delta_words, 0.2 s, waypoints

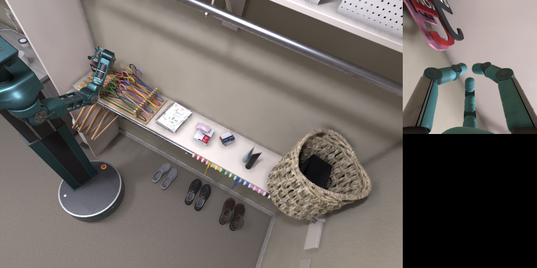R -564 1063 1258, -75 31 58, -53 -81 -25, 17, tips 0 -15 153, 12 7 152, -19 11 152. Base. Camera 2320, 11 83 54, 99 -14 0

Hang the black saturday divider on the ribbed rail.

R down 21 away 20 tipnear 2 ccw 3 tipright 3 close 1t500499500i500500500m500499501 B500500500
